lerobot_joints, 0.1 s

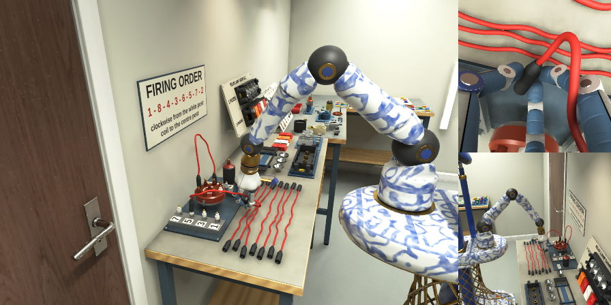R joints -19 43 -20 106 8 26 -71, 547 -9 48, 13 -16 -98, 36 93 -10, 14, tips 0 -21 147, 10 6 147, -10 7 148. Torso joints 579. Base. Camera 271 894 623, 32 -87 -37, -94 -34 -3
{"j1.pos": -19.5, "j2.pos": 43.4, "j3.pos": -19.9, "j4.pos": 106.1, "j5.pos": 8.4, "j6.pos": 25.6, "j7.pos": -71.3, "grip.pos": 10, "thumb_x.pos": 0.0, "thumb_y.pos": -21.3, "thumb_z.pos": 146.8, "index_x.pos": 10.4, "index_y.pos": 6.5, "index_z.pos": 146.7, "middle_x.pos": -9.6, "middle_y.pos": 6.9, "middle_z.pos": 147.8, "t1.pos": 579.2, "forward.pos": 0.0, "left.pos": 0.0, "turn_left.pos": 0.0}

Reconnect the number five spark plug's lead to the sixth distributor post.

{"j1.pos": -23.1, "j2.pos": 46.6, "j3.pos": -26.1, "j4.pos": 100.1, "j5.pos": 5.9, "j6.pos": 41.6, "j7.pos": -68.8, "grip.pos": 0, "thumb_x.pos": 0.0, "thumb_y.pos": -10.2, "thumb_z.pos": 143.1, "index_x.pos": 9.2, "index_y.pos": 1.6, "index_z.pos": 145.1, "middle_x.pos": -7.1, "middle_y.pos": -1.5, "middle_z.pos": 144.9, "t1.pos": 578.5, "forward.pos": -0.1, "left.pos": -0.1, "turn_left.pos": 0.0}
